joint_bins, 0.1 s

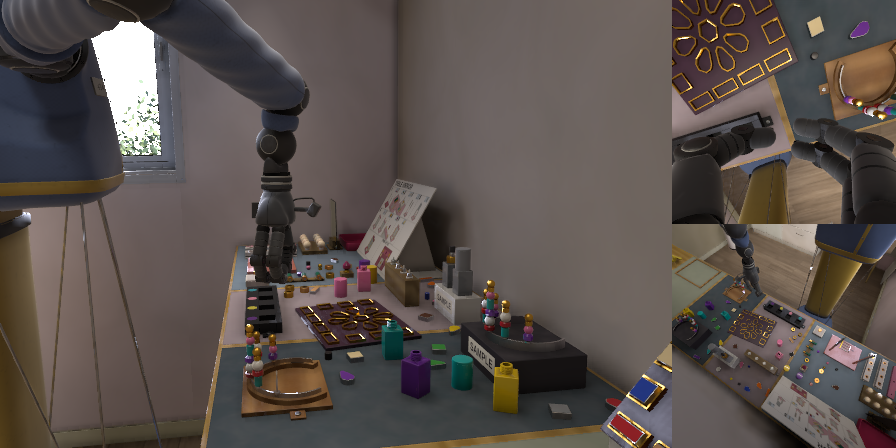R joints 90 69 -108 129 -78 -11 -94, 512 -402 130, -2 -2 -100, -44 -90 3, 18, tips 0 -21 159, 15 20 160, -15 20 160. Torso joints 806. Camera 384 -1392 393, 24 96 -15, 97 -24 -1

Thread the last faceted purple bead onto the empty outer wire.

126 121 129 128 129 125 121 31 128 128 128 128 128 128 128 128 128 128
